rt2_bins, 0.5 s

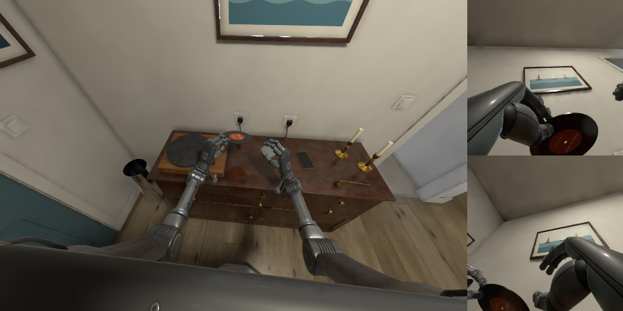R 691 -100 1033, 65 75 7, 10 -18 98, 42, tips 18 26 148, 28 86 149, 8 85 149, -12 48 78, -25 47 71. L 724 104 1032, 80 -60 -4, -10 -8 -99, 0, tips 18 -48 148, 28 -63 149, 8 -63 149, -12 -51 67, -26 -50 61. Camera 133 7 1611, 65 6 -76, 10 -100 0

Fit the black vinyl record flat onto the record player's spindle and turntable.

0 120 117 129 128 128 128 163 128 128 128 128 128 128 128 128 128 128 128 128 128 128 128 132 219 129 145 139 142 255 128 128 128 128 128 128 128 128 128 128 128 128 128 128 128
